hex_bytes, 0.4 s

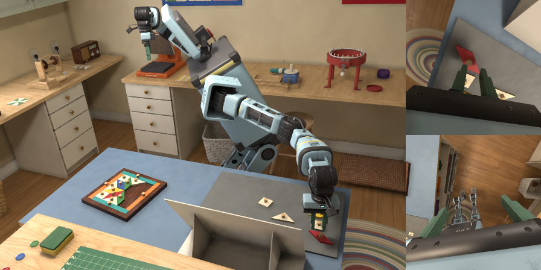R -326 524 1872, 0 100 0, -11 0 99, 110. L 326 907 946, -1 100 0, -99 -1 15, 26. Base. Camera 971, -4 48 88, 100 8 0

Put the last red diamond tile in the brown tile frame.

8008008008008008000008137A9882800800800C27800800800
